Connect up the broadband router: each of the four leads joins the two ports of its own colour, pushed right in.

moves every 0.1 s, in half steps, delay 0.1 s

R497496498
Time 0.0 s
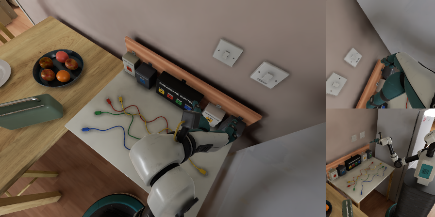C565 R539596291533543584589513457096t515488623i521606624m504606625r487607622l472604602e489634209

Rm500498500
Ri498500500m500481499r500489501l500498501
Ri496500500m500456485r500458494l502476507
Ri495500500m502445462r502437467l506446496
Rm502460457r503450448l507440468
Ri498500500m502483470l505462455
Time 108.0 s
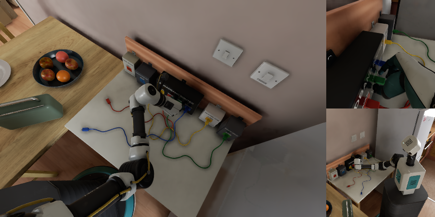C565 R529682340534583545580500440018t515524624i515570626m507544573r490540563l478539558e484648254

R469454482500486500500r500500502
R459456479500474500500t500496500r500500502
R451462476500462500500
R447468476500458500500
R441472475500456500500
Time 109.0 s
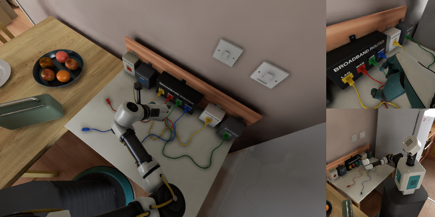C565 R504669330506583556599500489032t515514624i515579626m507543574r490540566l479539560e506632233

R408490475499456502500
R404492474499456502500e515474481
R401496475500456500500e483536458
R401498475502458501500e449598436
R400500477502458501500
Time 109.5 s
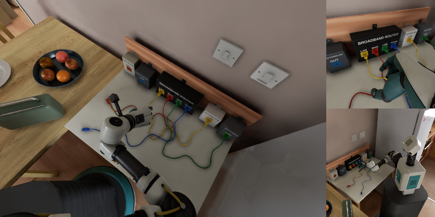C565 R479667323484583554596500528032t515514624i515579626m507543574r490540566l479539560e509629224

R398500476502456501500
R397504478500456500500
R402508478500456500500
R403510481500456500500
R405512480502456501500
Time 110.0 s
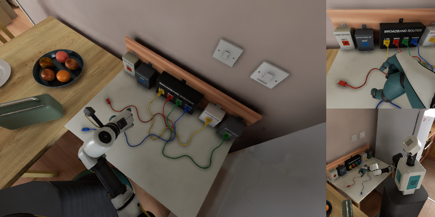C565 R456669317466582546580500560032t515514624i515579626m507543574r490540566l479539560e485654210

R409512482502456501500
R412516481500456500500
R415518483500456500500
R418520485500458500500
R425520486500456500500
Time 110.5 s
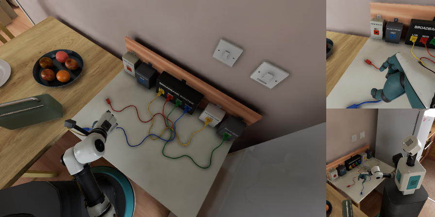C565 R437672313453582533558500582032t515514624i515579626m507543574r490540566l479539560e465662204

R431522488500456500500
R437524489499456502500
R445524491499458502500
R451524493499458502500
R458524497502458501500
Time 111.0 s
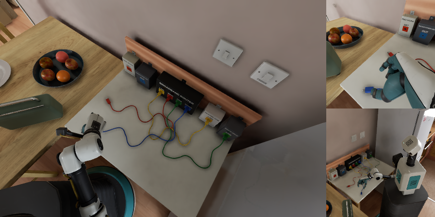C565 R420679309443582513522500597032t515514624i515579626m507543574r490540566l479539560e458664204

R469524498500460500500
R478522499500464500500
R484518500500472500500
R488516500500480500500
R493514500500488500500
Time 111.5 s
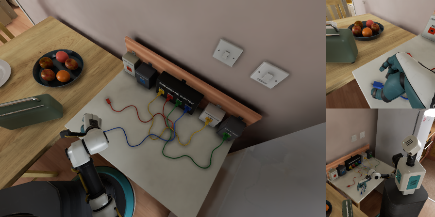C565 R415684308442581498496500600032t515514624i515579626m507543574r490540566l479539560e466663209

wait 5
R497498501
hold
hold
R497512501t500506500i500495500
R497526501499500502500
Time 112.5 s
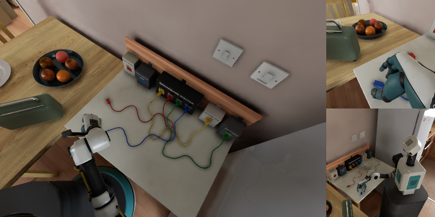C565 R415685308442581496494500600032t515514624i515579626m507543574r490540566l479539560e466663209

R497534501t500506500i500494500
R497532501t500504500i500494500
R497524501t500504500i500494500
R497518501t500504500i500494500
Rt500504500i500493500
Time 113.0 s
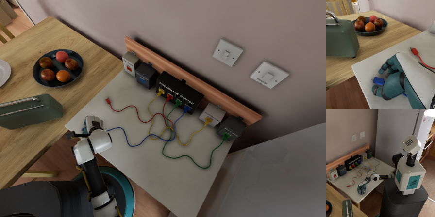C565 R415693308441581496494501600019t515522624i515569626m507543574r490540566l479539560e464663208

Rt500504500i500493500
Rt500505500i501493500
Rt500505500i501493500
Rt500505500i501493500
Rt499505500i500493500
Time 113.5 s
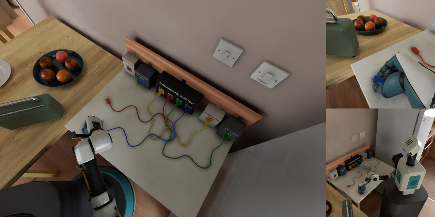C565 R415693308441581496494500600008t516528625i516559626m507543574r490540566l479539560e464663208

Rt499503500
Rt500506498i501493497
R498500499t500511496i502489495m500500497r500500497l500500498
Rt500513496i502488495
Rt500509498i501493498m500500497r500500497l501500497
